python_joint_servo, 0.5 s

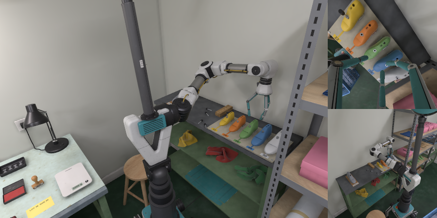R joints 124 55 49 114 64 98 154, -121 -634 139, -5 8 -100, -87 -48 1, 51, tips 0 -56 200, 17 10 200, -17 10 200. Torso joints 238. Base. Camera -764 304 813, 78 -39 -49, -49 -87 -9
arm.servo_j([2.172, 0.961, 0.856, 1.991, 1.123, 1.710, 2.686])
arm.gripper.move(0.051)
arm.move_thumb(0.000, -0.056, 0.200)
arm.move_index(0.017, 0.010, 0.200)
arm.move_middle(-0.017, 0.010, 0.200)
torso.move(0.238)
base.move(0.000, 0.000, 0.000)

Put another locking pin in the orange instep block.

arm.servo_j([2.014, 0.574, 1.006, 2.105, 1.003, 1.702, 2.626])
arm.move_thumb(0.000, -0.057, 0.200)
